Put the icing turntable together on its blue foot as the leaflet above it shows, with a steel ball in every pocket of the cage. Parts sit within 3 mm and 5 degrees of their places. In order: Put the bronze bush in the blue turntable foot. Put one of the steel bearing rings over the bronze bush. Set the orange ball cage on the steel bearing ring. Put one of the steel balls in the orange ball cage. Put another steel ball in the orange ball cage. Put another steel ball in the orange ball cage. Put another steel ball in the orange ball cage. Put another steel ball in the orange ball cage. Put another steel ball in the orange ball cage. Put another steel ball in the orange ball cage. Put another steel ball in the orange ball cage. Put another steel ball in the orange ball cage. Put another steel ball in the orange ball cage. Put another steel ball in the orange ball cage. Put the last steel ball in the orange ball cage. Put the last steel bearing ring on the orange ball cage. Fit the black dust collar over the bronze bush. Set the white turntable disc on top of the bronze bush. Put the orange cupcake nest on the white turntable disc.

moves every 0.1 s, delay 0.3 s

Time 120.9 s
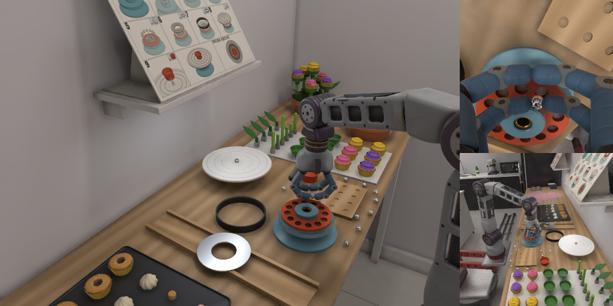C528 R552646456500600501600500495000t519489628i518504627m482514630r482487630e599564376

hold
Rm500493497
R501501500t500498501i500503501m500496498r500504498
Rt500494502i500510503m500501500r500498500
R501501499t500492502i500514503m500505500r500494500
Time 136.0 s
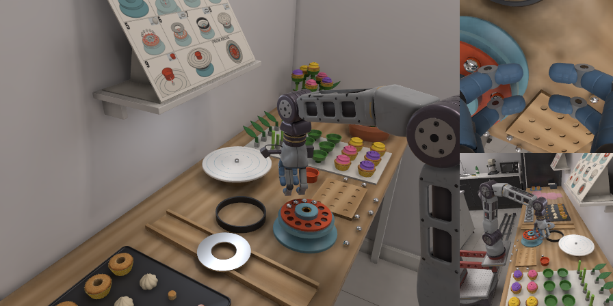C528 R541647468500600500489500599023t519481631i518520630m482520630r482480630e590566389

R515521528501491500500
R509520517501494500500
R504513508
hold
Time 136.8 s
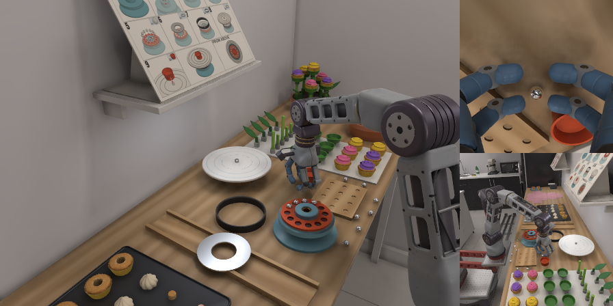C528 R552660491500600500466500594023t519481631i518520630m482519630r482480630e587572407

R499512500
R499506500t500504500i500495500m500495500r500505500
R500502500t500503500i500495500m500495500r500505500
Rt500503500i500495500m500501500r500500501
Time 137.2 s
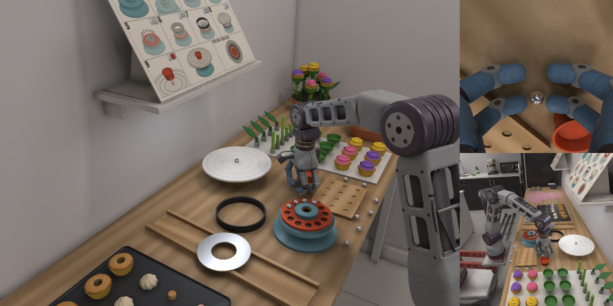C528 R552663491500600500466500594017t519484631i518517630m482516630r482483630e587572407

Rt500503500m500501500r500499500
R500499499t500500499i500499499m500497498r500504498
R498492497t500501498i500497498m500493497r500507497
R496482491500499500500t500501497i500496497m500492496r500508496
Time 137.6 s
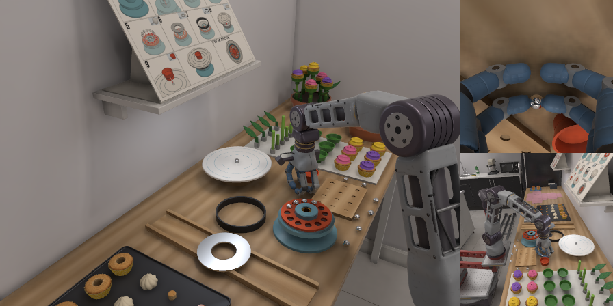C528 R552664491500600500466500594007t519488631i518511630m482515631r482485631e587572407

R490476478500498500500
R483474465500498500500m500493497
R479475457500498500500
R478478454499498500500t500500501
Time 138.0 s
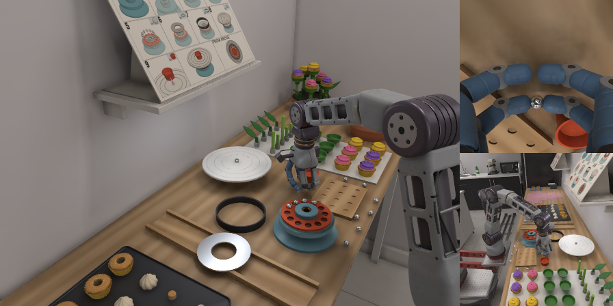C528 R551659488500600500465500594003t519489629i518508628m482514630r482486630e588571405

R478481453499497500500
R478482453
R477484453500498500500
R477488453499498500500
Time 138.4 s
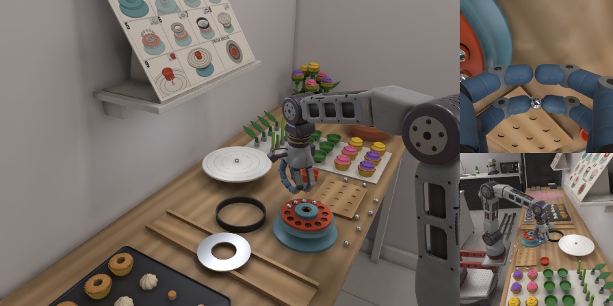C528 R543649469500600500462500593001t519490628i518507627m482513630r482486630e590567391

R480497457499498500500
R483507465499498500500
R490514479
R496515492
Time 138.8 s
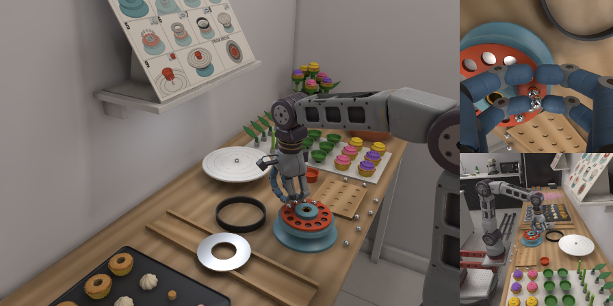C528 R534643448500600500459500591001t519490629i518507627m482513630r482486630e594564379

R499509499
hold
hold
R500501501
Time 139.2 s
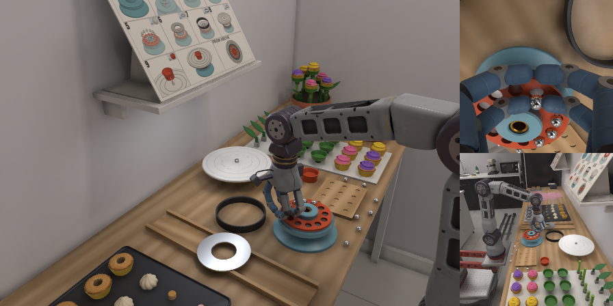C528 R530648441500600500458500591001t519490629i518507627m482513630r482486630e596564376

R500502501t500498500i500503501m500496498r500504498
Rt500494501i500509502m500502499r500498499
R500498501t500491502i500512503m500506500r500495500
R501489501500499500500r500495500
R505481504500497501500m500505501r500495501
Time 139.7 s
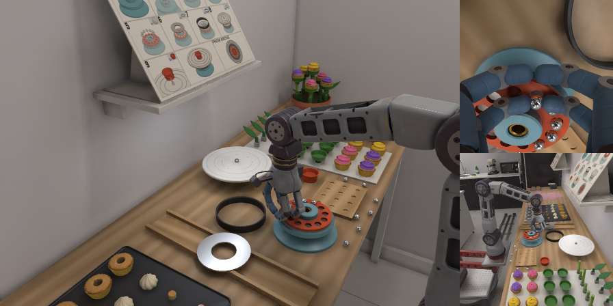C528 R530649441500600500458500591002t519490629i518507627m482513630r482486630e595564376

R517481515499494503500i500503501m500502501r500498501
R529487528498492504500r500499500
R536497534498491504500
R538505535498490504500
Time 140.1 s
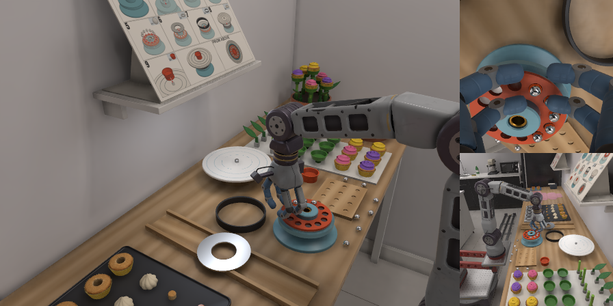C528 R531645442500600500456500590021t519481631i518518630m482519630r482481630e596564376

R538510534498490504500
R538512535498490504500
R537512535497490504500
R537512535497490503500
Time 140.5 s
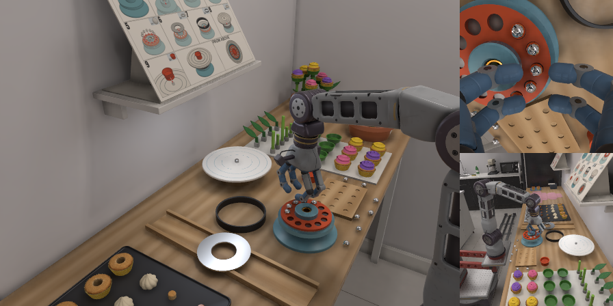C528 R544643455494600496445500583023t519480631i518519631m482520631r482480631e597564378

R537512534497490503500
R537512534497490503500
R537512535497490503500
R537512535497490503500
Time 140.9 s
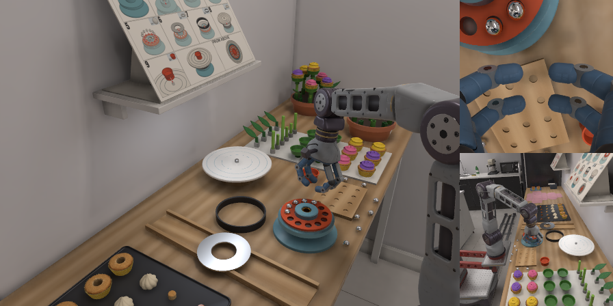C528 R560648471489599490433500574023t519480631i518519631m482520631r482480630e597566389

R537512534497490503500
R535513533497490503500
R528513526498493502500
R519511518499495501500
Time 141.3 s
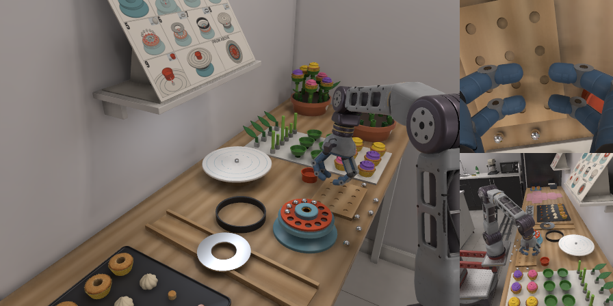C528 R576653486486597482422500563023t519480631i518519631m482520631r482480630e598570405

R510506509
hold
hold
hold
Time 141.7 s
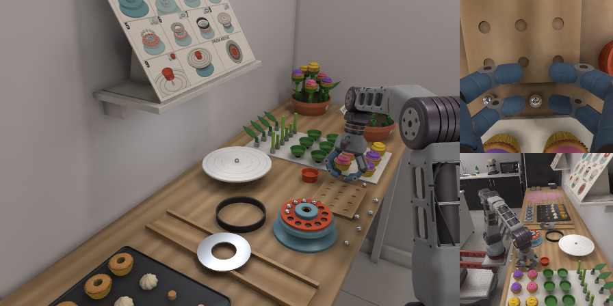C528 R587658497485596477416499554023t519480631i518519631m482520631r482480630e601576419

R499507500t500504500i500496500m500496500r500503500
R499513500t500506500i500495500m500495500r500505500
R500512500499500500500i500495500m500495500
R500506500t500503500i500495500m500495500r500505500
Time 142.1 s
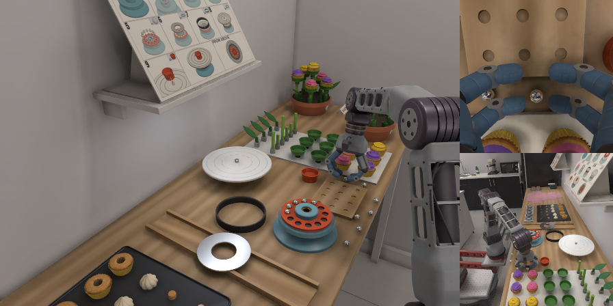C528 R588658498485596477415499553023t519480631i518519631m482520631r482480630e601577420

R500503500t500502500i500495500m500495500r500505500
Rt500503500m500499500r500500501
Rt500503500r500499500
R500499499t500500499i500498498m500496498r500503498
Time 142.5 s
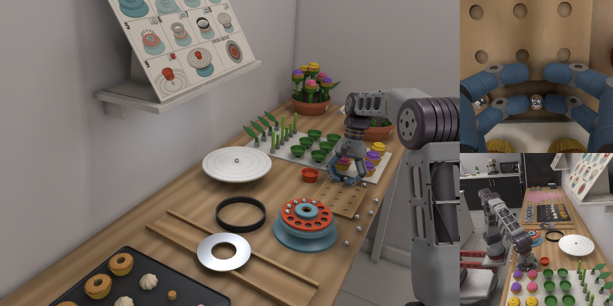C528 R588663498485596476416500553012t519486631i518514631m482515631r482485631e601578422

R498492497500500499500t500501498i500495497m500493496r500507496
R494484493501500499500t500501498i500495497m500492496r500509496
R484480483502500499500
R473479471503501498500
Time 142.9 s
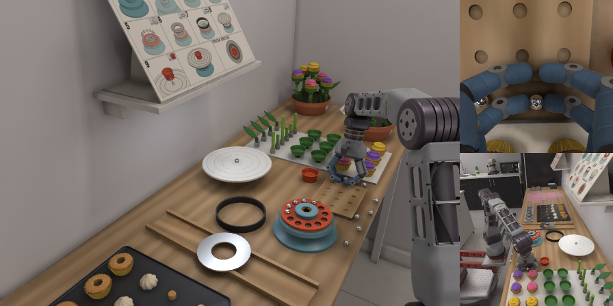C528 R588663498485596476415500553006t519489631i518510630m482514631r482485631e601578421

R467482464504501497500r500507497
R466485462504500497500
R466487462504500498500
R466488462504501498500
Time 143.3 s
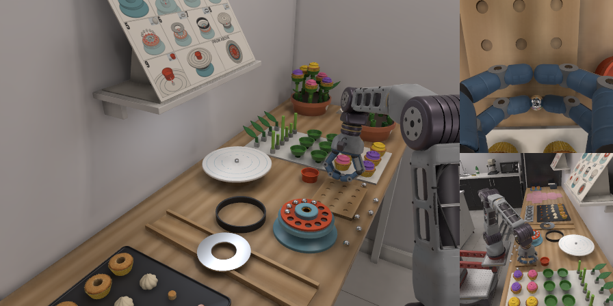C528 R582655491487597479416500554000t519490629i518506628m482513630r482486630e599573412

R465489462503501498500
R465489462503500497500
R465489461503500497500
R465489461503501498500
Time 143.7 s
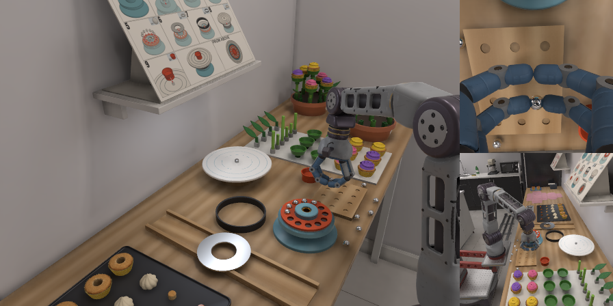C528 R568649474491599486416500555000t519490629i518506628m482513630r482486630e597567393

R466490462503501498500
R466490462504500498500
R465493461504500498500
R465497462503501498500
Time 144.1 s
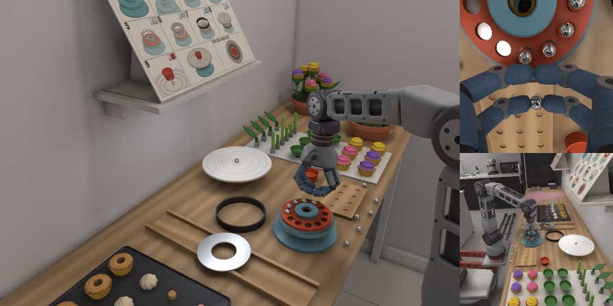C528 R553645457495599491417500555000t519490629i518506628m482513630r482486630e598564379

R470506467502501498500
R477513474502500498500
R487516485
R495515495
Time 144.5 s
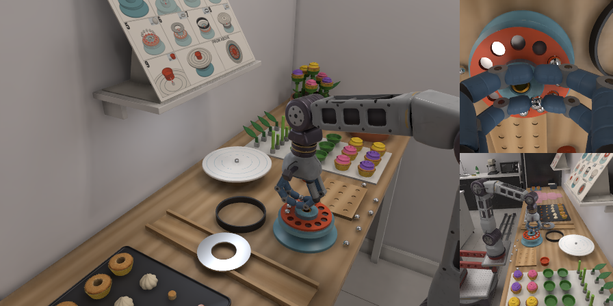C528 R539642440498600498417500556000t519490629i518506628m482513630r482486630e601563371

R499509500
hold
hold
R500501500
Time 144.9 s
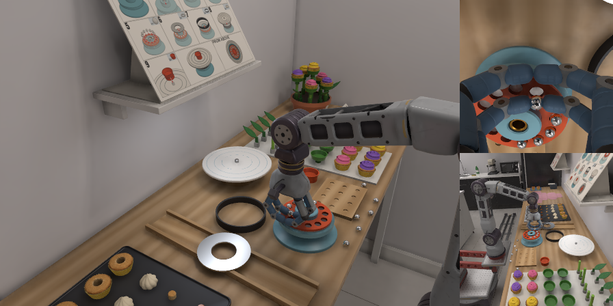C528 R533648433500600500417500556000t519490629i518506628m482513630r482486630e601563371

Rt500498501i500503501m500496498r500504498
Rt500494501i500509502m500502499r500499499
R500498500t500491502i500513503m500506500r500495500
R502489502i500511502m500506500r500494500
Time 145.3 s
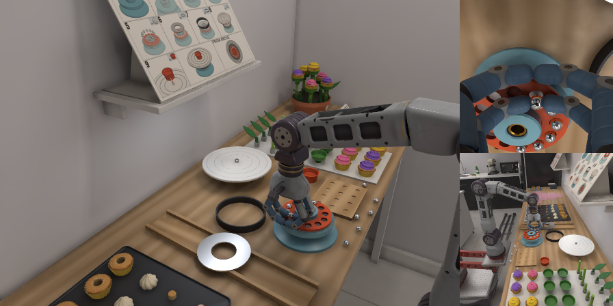C528 R532649433500600499417500556000t519490629i518506628m482513630r482486630e600563371

R507479505499499501500
R521480516497497503500r500498500
R535488527495496504500
R543498533494495504500
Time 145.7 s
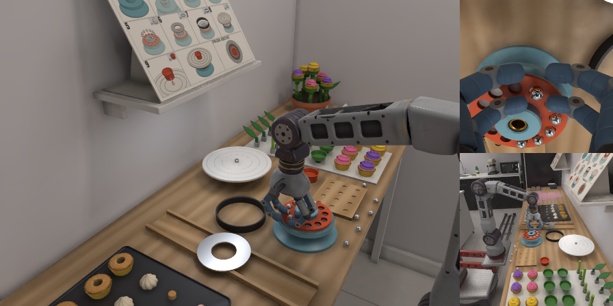C528 R533646433500600499417500556020t519481631i518518630m482519630r482482630e601563371

R544506534494495503500
R544510534494495503500
R544511534494495503500
R543511533494495503500
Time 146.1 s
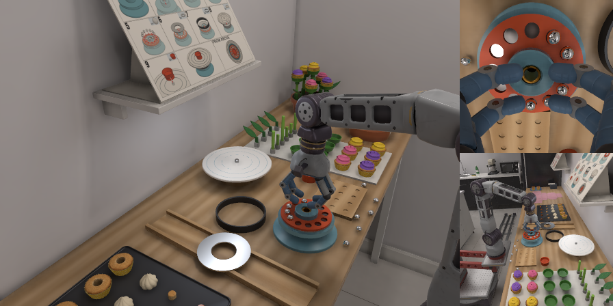C528 R548642445494599491414500550023t519481631i518519631m482520631r482480630e602563371

R543512533494495503500
R543512534494495503500
R543512534494495503500
R543512534494495502500
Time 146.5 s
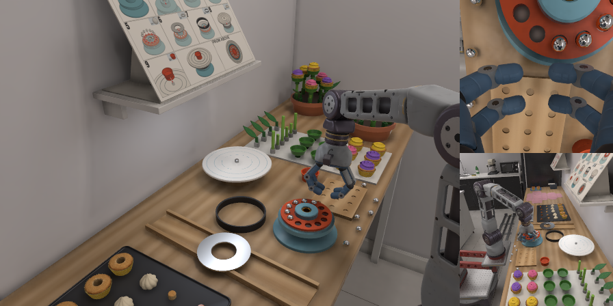C528 R566647460491598481410500544023t519481631i518519631m482520631r482480630e599564381

R543512534494494502500
R543512533494494502500
R541512532494495502500
R533512526495497501500
